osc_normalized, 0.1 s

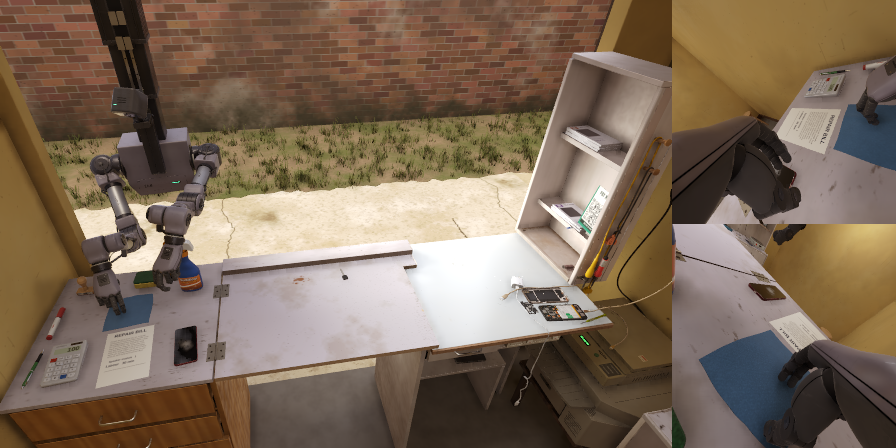R 658 -152 34, 1 -2 -100, 97 26 1, 52, tips 15 13 124, 24 81 126, 5 80 125, -11 40 66, -27 38 60. L 744 53 168, 2 2 -100, -83 55 -1, 32, tips 15 -23 124, 23 -70 125, 5 -70 125, -11 -40 67, -27 -37 60. Base. Camera 1842 313 1086, -79 23 -57, 28 96 0

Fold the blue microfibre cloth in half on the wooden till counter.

[-0.011, -0.006, 0.005, 0.000, 0.000, 0.000, -0.15, 0.000, 0.000, 0.000, 0.000, 0.000, 0.000, 0.000, 0.000, 0.000, 0.000, 0.000, 0.000, 0.000, 0.000, 0.000, 0.000, 0.000, 0.000, 0.000, 0.000, 0.000, 0.33, 0.000, 0.000, 0.000, 0.000, 0.000, 0.000, 0.000, 0.000, 0.000, 0.000, 0.000, 0.000, 0.000, 0.000, 0.000, 0.000, 0.000, 0.000]
